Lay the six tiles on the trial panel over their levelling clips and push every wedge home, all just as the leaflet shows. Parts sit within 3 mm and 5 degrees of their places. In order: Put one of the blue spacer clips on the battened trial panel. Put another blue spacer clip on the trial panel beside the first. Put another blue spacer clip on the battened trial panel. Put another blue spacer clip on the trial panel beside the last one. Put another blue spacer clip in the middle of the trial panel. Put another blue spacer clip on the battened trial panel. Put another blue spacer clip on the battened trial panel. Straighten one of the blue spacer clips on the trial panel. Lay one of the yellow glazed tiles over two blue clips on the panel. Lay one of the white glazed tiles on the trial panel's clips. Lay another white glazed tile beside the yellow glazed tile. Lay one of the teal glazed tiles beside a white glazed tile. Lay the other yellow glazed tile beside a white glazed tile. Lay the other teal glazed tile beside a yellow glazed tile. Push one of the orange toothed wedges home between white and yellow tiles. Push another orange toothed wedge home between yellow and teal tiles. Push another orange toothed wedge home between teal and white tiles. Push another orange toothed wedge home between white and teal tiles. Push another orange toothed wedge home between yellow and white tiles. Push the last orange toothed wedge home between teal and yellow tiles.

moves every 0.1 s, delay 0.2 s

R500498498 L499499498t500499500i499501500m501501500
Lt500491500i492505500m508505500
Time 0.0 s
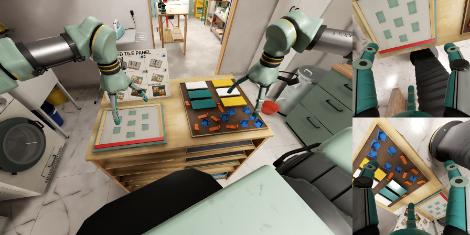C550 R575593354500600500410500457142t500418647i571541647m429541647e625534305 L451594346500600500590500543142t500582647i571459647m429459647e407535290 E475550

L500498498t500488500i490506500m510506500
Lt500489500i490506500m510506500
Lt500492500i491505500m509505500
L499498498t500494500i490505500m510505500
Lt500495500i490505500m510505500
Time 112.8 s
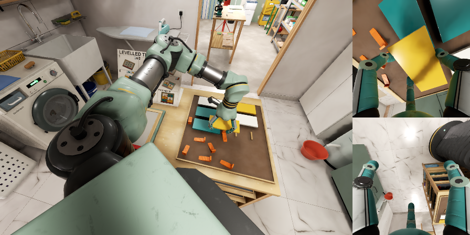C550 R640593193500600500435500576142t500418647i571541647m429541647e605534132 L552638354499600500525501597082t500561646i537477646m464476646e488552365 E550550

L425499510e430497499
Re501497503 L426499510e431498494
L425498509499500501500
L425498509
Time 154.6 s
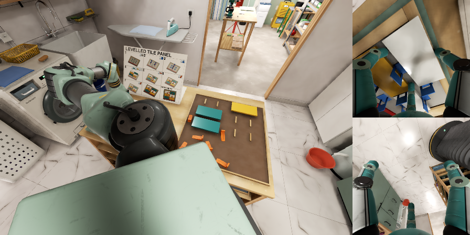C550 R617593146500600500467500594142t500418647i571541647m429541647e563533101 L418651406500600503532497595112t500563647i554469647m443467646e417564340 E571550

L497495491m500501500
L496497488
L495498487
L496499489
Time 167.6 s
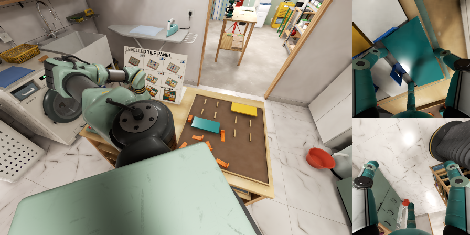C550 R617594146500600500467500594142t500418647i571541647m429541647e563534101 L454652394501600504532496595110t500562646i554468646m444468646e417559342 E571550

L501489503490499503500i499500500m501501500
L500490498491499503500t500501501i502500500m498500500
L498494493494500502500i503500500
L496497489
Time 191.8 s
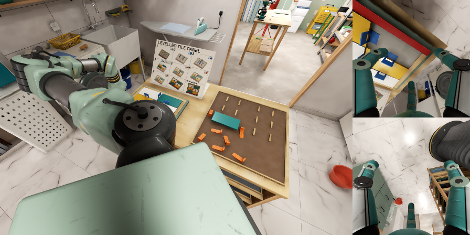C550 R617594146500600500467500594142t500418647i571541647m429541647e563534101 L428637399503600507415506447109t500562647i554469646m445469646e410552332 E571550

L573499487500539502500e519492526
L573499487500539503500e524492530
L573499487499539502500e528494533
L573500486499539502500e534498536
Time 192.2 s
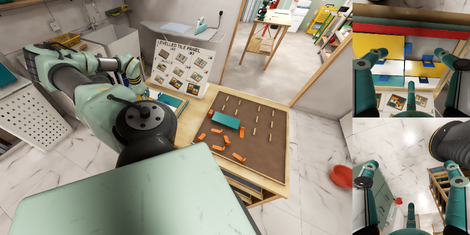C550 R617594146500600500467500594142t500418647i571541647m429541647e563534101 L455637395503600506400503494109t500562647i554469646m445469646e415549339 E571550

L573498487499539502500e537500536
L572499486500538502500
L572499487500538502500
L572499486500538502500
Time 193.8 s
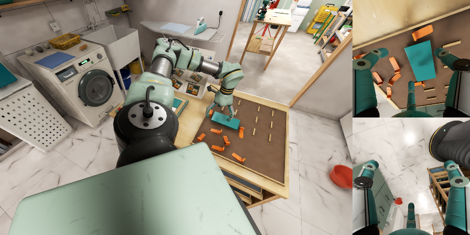C550 R616594145500600500467500594142t500418647i571541647m429541647e562534101 L560640376500600500532500595109t500562647i554469646m445469646e491559375 E571550

L510507498500507499500
hold
hold
hold
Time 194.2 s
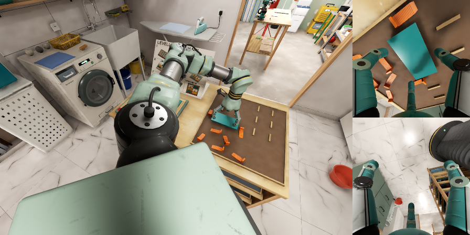C550 R616594145500600500467500594142t500418647i571541647m429541647e561534100 L569645375500600500546500589109t500562647i554469646m445469646e502562374 E571550

hold
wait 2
L501501496
L501503493
L501508494
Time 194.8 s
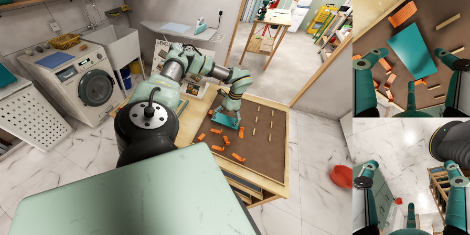C550 R616594145500600500467500594142t500418647i571541647m429541647e562534101 L569645375500600500547500588109t500562647i554469646m445469646e502562374 E571550

L500512497
L500516500
L499516500t500496500i496502500m504502500
L499512500t500495500i495503500m505503500
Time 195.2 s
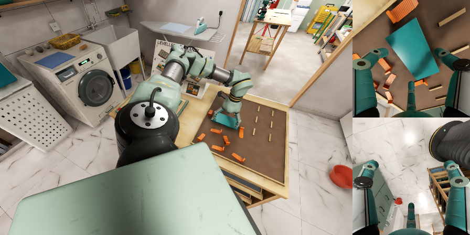C550 R616594145500600500467500594142t500418647i571541647m429541647e562534101 L570648373500600500547500588109t500562647i554469646m445469646e504564373 E571550

L499507499
L499504499t500502500i495503500m505503500
L499503500i500501500m505503500
L499502500i501500500m505503500
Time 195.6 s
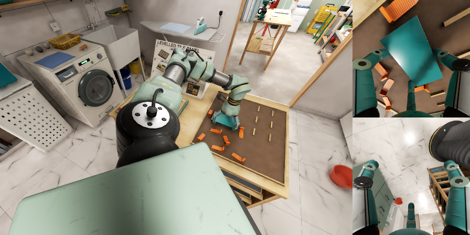C550 R616594145500600500467500594142t500418647i571541647m429541647e562534100 L570653373500600500547500588102t500559647i551470646m449470646e505566372 E571550

Lm505503500
Lt500497500i498501500m502501500
Lt500490500i489507500m509506500
Lt500483499i480512498m517511498
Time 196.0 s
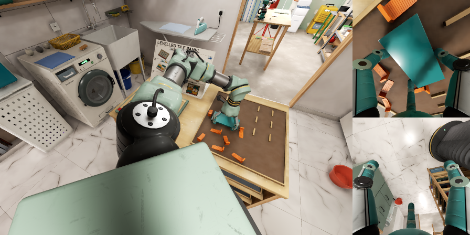C550 R616594145500600500467500594142t500418647i571541647m429541647e562534101 L570655373500600500547500588100t500562647i550471646m454472646e505567372 E571550

L498499500t500480499i477514497m523514497
Lt500480499i482513498m519514497
Lt500475498i485515497m516516496
Li489515497m511516497
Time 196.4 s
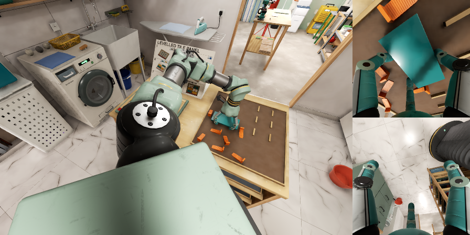C550 R616594145500600500467500594142t500418647i571541647m429541647e562534101 L570655373500600500547500588084t500559647i538474646m464474646e505567372 E571550

Lt500476498i491516497m510516496
Li491517497m509517496
Li492518497m509518496
hold
Li492518497m508519497
hold
L499499501i493518497m506519497
hold
Li495518497
hold
Li496518497m505519496
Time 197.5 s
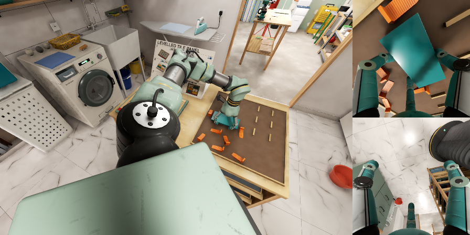C550 R616594145500600500467500594142t500418647i571541647m429541647e562534101 L570655373500600500547500588082t500561646i537475646m465476646e505567372 E571550

L498496500
L496491500500499500500
L490482501500494500500
L481471503500488500500
L466465506500478500500
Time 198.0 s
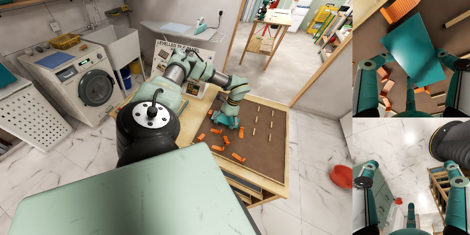C550 R616594145500600500467500594142t500418647i571541647m429541647e562534100 L569653373500600500546500589082t500561646i537476646m465477646e504566372 E571550

L451465509500468500500
L439473511500460500500
L432484513499455501500
L429493513499453501500
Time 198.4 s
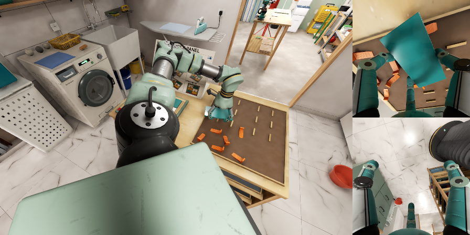C550 R616594145500600500467500594142t500418647i571541647m429541647e561534100 L556642376500600500517500599082t500562646i537477646m465477646e492561375 E571550

L429497514499452501500
L429498513500452501500
L428498513500452501500
Re501498501 L428498513500452502500e446486481
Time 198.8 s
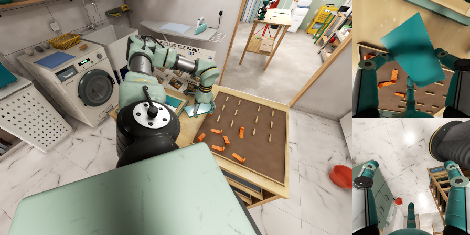C550 R616594145500600500467500594142t500418647i571541647m429541647e562534100 L534639380500600499466501594082t500562646i538477646m465477646e469556373 E571550

L428498513499452502500
L429498513499452501500
L428498513500452502500
L428498513500452502500e459492474
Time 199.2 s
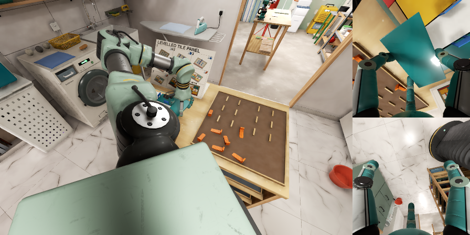C550 R617594145500600500467500594142t500418647i571541647m429541647e562534101 L505639386499600498414500551082t500562646i538477646m465477646e448550367 E571550

L428498513500452502500e462495473
L428499513500452502500e464498472
L428499513501452503500e468500473
L428498513501452503500e473500475
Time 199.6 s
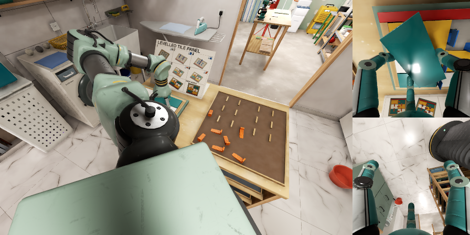C550 R617594145500600500467500594142t500418647i571541647m429541647e563534101 L479639391499600497400498491082t500562646i538477646m465477646e432547357 E571550

L429498513501452503500e476501476
L433500513500456502500
L442500511500461502500
L455502508501470502500
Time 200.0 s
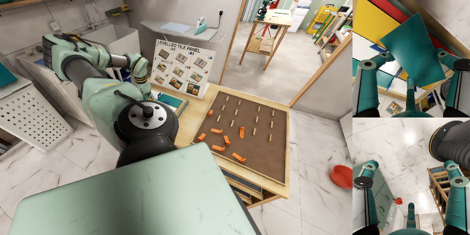C550 R617594145500600500467500594142t500418647i571541647m429541647e563533101 L453639396498600496424496435082t500562646i538477646m465477646e422546347 E571550

L469505505501479502500
L482505503501488501500
hold
hold
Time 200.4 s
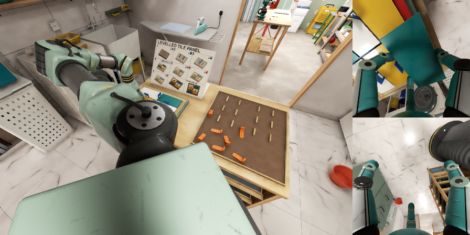C550 R617593145500600500467500594142t500418647i571541647m429541647e563533101 L437641399497600496452495412082t500562646i538477646m465477646e418548343 E571550

L499498499
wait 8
L500498498
hold
hold
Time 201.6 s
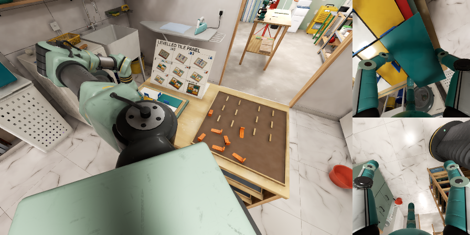C550 R617594145500600500467500594142t500418647i571541647m429541647e563533101 L436642399497600496454495411082t500562646i538477646m465477646e418549343 E571550

hold
L501500500499500499500
L502502501
L502507502
L500510501
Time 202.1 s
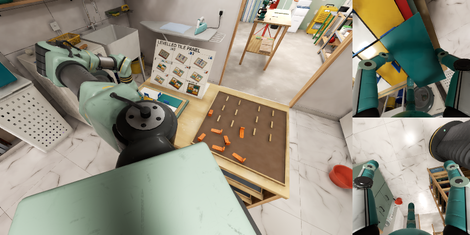C550 R617594145500600500467500594142t500418647i571541647m429541647e563533101 L436642399498600496454495411082t500562646i538477646m465477646e418549343 E571550

L501515499
L501516498
L501514498
L501509498
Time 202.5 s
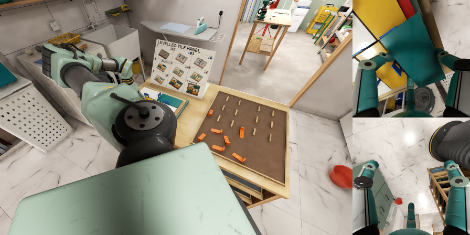C550 R617594145500600500467500594142t500418647i571541647m429541647e563533101 L437646399498600495454495411082t500562646i538477646m465477646e419552344 E571550

L501505498
L501504498501500499500t500480500i495509499m507510498
Lt500493501i499504500m501504500
Lt500501500i501500500m499500500
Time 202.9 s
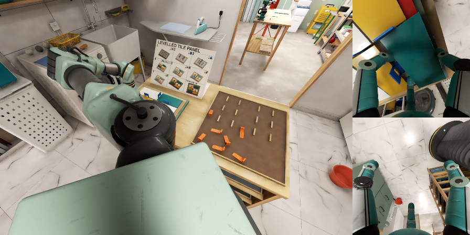C550 R617594145500600500467500594142t500418647i571541647m429541647e563533101 L438651399498600495454495411082t500562646i537477646m465477646e420554345 E571550

L500499499t500502500i502500500m498499500
Lt500503500i504499500m497499500e500502500
Lt500503500i505499500m496498500
Lt500510500i518492500m481491500
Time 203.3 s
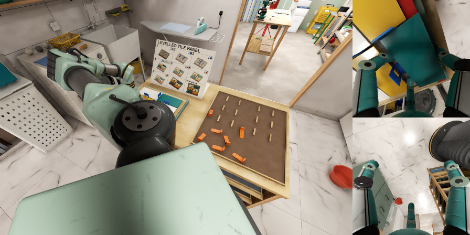C550 R617594146500600500467500594142t500418647i571541647m429541647e563533101 L438651399499600496454496411085t500564646i537475646m464476646e420555345 E571550

Lt500506500i515493500m478490500
Lt500501500i512495500m477490499
Lt500494500i504499499m484493498
Lt500492500i501500500m492497499
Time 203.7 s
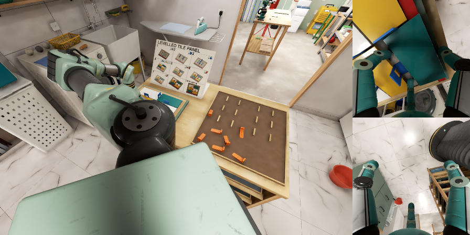C550 R617594146500600500467500594142t500418647i571541647m429541647e563533101 L438651399499600496454496411109t500572646i551470647m452470646e420555345 E571550

Lt500493500m503502501
Lm507503501
Lm508504501
Lm507503501
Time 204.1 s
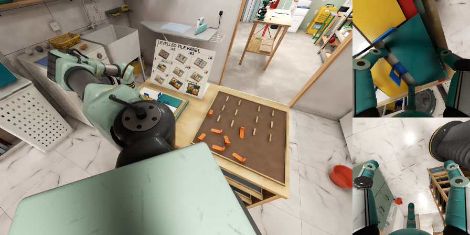C550 R617594145500600500467500594142t500418647i571541647m429541647e563533101 L438651399499600496454496411118t500566646i554469646m437465645e420555345 E571550

L499498499m506503501
L498495496504500498500t500498501
L498491494509500496500m504502501
L498490496511499495500m501500500
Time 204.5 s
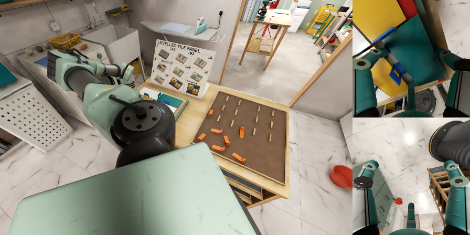C550 R617594146500600500467500594142t500418647i571541647m429541647e563533101 L438651399499600496454496411111t500563646i554469647m445468646e420555345 E571550

L501492501509500496500t500501500m499499500
L504495507m498499500
L507498512502500499500
L507499513
